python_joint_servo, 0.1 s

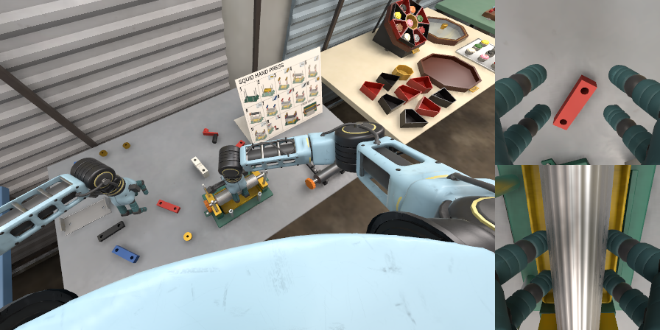R joints 56 19 -97 92 55 -74 59, 369 -20 75, 0 0 -100, 94 34 0, 36, tips 18 -26 130, 19 26 130, -19 26 131, -19 -26 130. L joints 33 65 -64 104 -119 69 36, 390 318 97, 0 0 -100, 100 -5 0, 46, tips 18 31 131, 19 -31 131, -19 -31 131, -19 31 131. Torso joints 910. Base. Camera 118 -12 741, 46 -10 -88, -21 -98 0
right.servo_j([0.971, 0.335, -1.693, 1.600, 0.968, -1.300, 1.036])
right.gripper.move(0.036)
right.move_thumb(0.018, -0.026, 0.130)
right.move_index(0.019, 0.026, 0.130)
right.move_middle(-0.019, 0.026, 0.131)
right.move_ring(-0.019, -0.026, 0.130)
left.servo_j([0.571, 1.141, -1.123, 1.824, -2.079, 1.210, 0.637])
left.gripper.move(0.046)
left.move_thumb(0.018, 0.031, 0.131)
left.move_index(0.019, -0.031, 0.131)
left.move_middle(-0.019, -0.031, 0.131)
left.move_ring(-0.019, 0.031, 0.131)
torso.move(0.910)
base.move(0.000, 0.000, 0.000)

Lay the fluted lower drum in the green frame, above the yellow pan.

right.servo_j([0.971, 0.336, -1.693, 1.603, 0.966, -1.299, 1.038])
right.gripper.move(0.021)
right.move_thumb(0.018, -0.009, 0.125)
right.move_index(0.019, -0.003, 0.118)
right.move_middle(-0.019, -0.004, 0.117)
right.move_ring(-0.019, 0.003, 0.118)
left.servo_j([0.570, 1.141, -1.123, 1.824, -2.080, 1.209, 0.637])
